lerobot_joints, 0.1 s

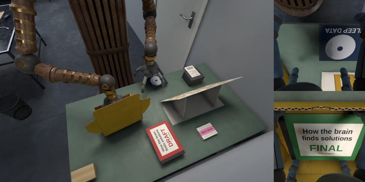R joints 47 38 -115 101 23 -78 14, 512 -20 34, 22 4 -97, 52 84 15, 195, tips 0 -115 175, 114 -1 173, -1 113 174, -112 1 174. L joints -30 -35 17 128 10 -94 -20, 295 253 68, 0 0 -100, -80 60 0, 195, tips 0 116 175, 116 0 175, 0 -116 176, -116 0 175. Torso joints 554. Base. Camera 925 29 849, -57 12 -81, 23 97 -2
{"right_j1.pos": 46.8, "right_j2.pos": 37.9, "right_j3.pos": -115.1, "right_j4.pos": 101.1, "right_j5.pos": 22.6, "right_j6.pos": -77.6, "right_j7.pos": 13.9, "right_grip.pos": 100, "right_thumb_x.pos": 0.0, "right_thumb_y.pos": -114.7, "right_thumb_z.pos": 174.9, "right_index_x.pos": 113.6, "right_index_y.pos": -0.9, "right_index_z.pos": 173.4, "right_middle_x.pos": -0.8, "right_middle_y.pos": 112.6, "right_middle_z.pos": 174.0, "right_ring_x.pos": -112.4, "right_ring_y.pos": 1.0, "right_ring_z.pos": 174.2, "left_j1.pos": -30.2, "left_j2.pos": -35.1, "left_j3.pos": 17.4, "left_j4.pos": 127.9, "left_j5.pos": 9.9, "left_j6.pos": -93.6, "left_j7.pos": -20.4, "left_grip.pos": 100, "left_thumb_x.pos": 0.0, "left_thumb_y.pos": 116.3, "left_thumb_z.pos": 174.8, "left_index_x.pos": 116.2, "left_index_y.pos": 0.2, "left_index_z.pos": 175.5, "left_middle_x.pos": 0.0, "left_middle_y.pos": -115.6, "left_middle_z.pos": 175.6, "left_ring_x.pos": -116.2, "left_ring_y.pos": 0.1, "left_ring_z.pos": 175.3, "t1.pos": 553.7, "forward.pos": 0.0, "left.pos": 0.0, "turn_left.pos": 0.0}

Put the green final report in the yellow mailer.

{"right_j1.pos": 47.3, "right_j2.pos": 38.0, "right_j3.pos": -115.7, "right_j4.pos": 101.4, "right_j5.pos": 21.8, "right_j6.pos": -77.0, "right_j7.pos": 14.2, "right_grip.pos": 99, "right_thumb_x.pos": -2.0, "right_thumb_y.pos": -112.2, "right_thumb_z.pos": 175.9, "right_index_x.pos": 113.7, "right_index_y.pos": 6.6, "right_index_z.pos": 173.4, "right_middle_x.pos": 6.2, "right_middle_y.pos": 115.1, "right_middle_z.pos": 173.0, "right_ring_x.pos": -111.4, "right_ring_y.pos": -6.5, "right_ring_z.pos": 174.2, "left_j1.pos": -30.2, "left_j2.pos": -35.1, "left_j3.pos": 17.3, "left_j4.pos": 127.9, "left_j5.pos": 9.9, "left_j6.pos": -93.7, "left_j7.pos": -20.4, "left_grip.pos": 100, "left_thumb_x.pos": 0.0, "left_thumb_y.pos": 116.0, "left_thumb_z.pos": 175.3, "left_index_x.pos": 116.6, "left_index_y.pos": 0.2, "left_index_z.pos": 175.3, "left_middle_x.pos": 0.0, "left_middle_y.pos": -116.0, "left_middle_z.pos": 175.5, "left_ring_x.pos": -116.6, "left_ring_y.pos": 0.1, "left_ring_z.pos": 175.1, "t1.pos": 553.7, "forward.pos": 0.1, "left.pos": 0.0, "turn_left.pos": 0.0}
